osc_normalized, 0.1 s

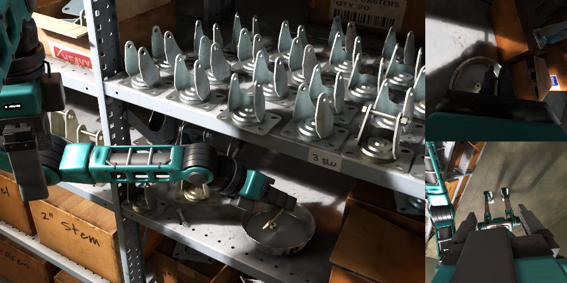R 345 -34 347, 0 0 -100, 0 -100 0, 94. L 757 121 79, 83 -6 -55, 27 -83 49, 13. Camera 450 -533 684, 19 82 -55, 97 -23 1

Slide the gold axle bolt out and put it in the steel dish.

[0.000, 0.000, 0.000, 0.000, 0.000, 0.000, -1.00, 0.003, -0.001, -0.012, 0.002, 0.007, -0.001, 1.00]
